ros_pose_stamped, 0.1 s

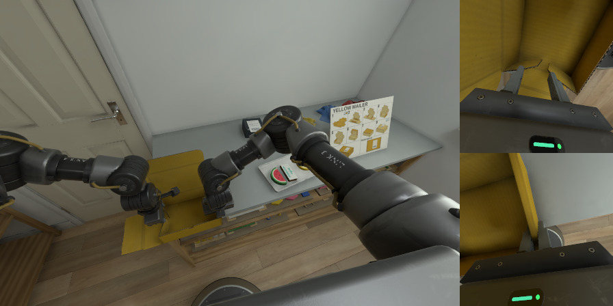R 431 -27 857, 22 2 -98, 11 -99 1, 9. L 444 190 896, 21 2 -98, -97 -10 -21, 49. Base. Head -11 46. Camera 124 -18 1516, 68 -13 -72, -19 -98 0
right_pose: {position: {x: 0.4315, y: -0.0269, z: 0.8571}, orientation: {x: -0.993, y: -0.053, z: -0.109, w: 0.002}}
right_gripper: {position: 0.0089}
left_pose: {position: {x: 0.4439, y: 0.1900, z: 0.8961}, orientation: {x: -0.738, y: 0.666, z: -0.073, w: 0.077}}
left_gripper: {position: 0.0492}
base: {forward: 0.0000, left: 0.0000, turn_left: 0.000}
head: {pan: -0.195, tilt: 0.807}

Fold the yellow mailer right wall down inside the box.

right_pose: {position: {x: 0.4321, y: -0.0250, z: 0.8360}, orientation: {x: -0.993, y: -0.053, z: -0.104, w: 0.003}}
right_gripper: {position: 0.0040}
left_pose: {position: {x: 0.4431, y: 0.1924, z: 0.8868}, orientation: {x: -0.737, y: 0.668, z: -0.067, w: 0.075}}
left_gripper: {position: 0.0507}
